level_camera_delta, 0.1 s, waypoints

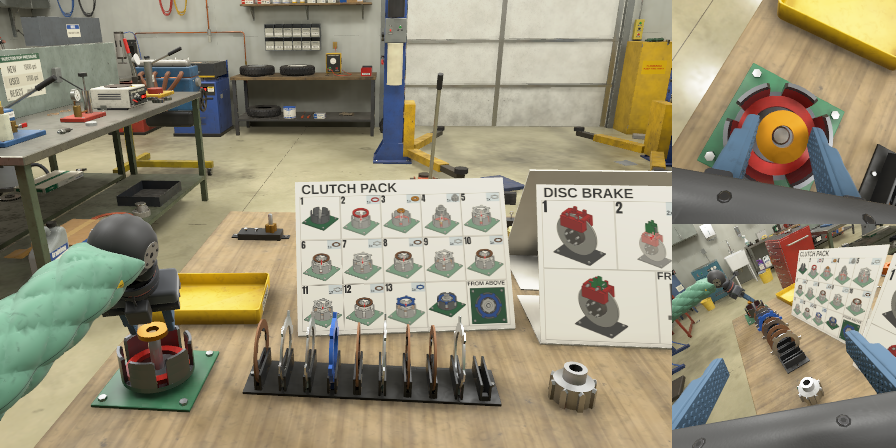R 544 237 653, -90 22 37, 41 14 90, 110. L -304 453 762, -9 86 50, 98 0 19, 47. Base. Camera 1359, 0 35 94, 100 1 0

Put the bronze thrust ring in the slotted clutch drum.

R499500500500500500500 L500505500500501500490 B500500500
